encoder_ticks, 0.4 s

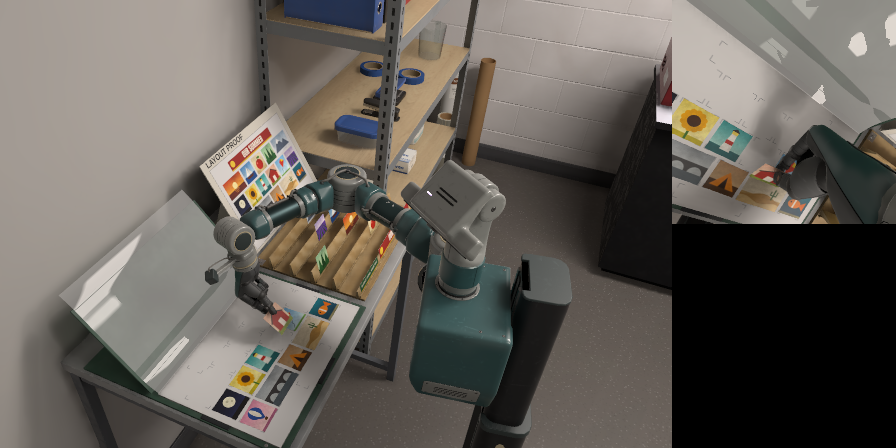R joints 87 40 -87 95 97 -101 72, 461 -105 69, -74 12 -66, 62 -26 -74, 0, tips 15 39 124, 17 51 126, 7 44 67, -10 41 60, -21 40 54. Torso joints 654. Base. Camera 117 784 1084, 16 -77 -62, -97 -23 3
3041,2498,1053,3126,3147,900,2867,0,15,39,124,17,51,126,7,44,67,-10,41,60,-21,40,54,654,0,0,2048

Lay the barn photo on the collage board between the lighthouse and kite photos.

3006,2464,1041,3104,3146,921,2876,0,16,44,123,18,45,124,7,44,67,-10,41,60,-21,40,54,654,0,0,2048
